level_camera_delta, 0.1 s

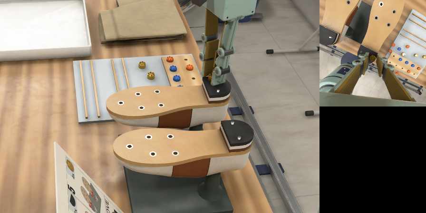R 156 663 983, 0 100 0, -48 0 88, 29. Base. Camera 1737, 3 62 79, 100 -5 0

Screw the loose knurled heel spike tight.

R500500500500459500500 B500500500
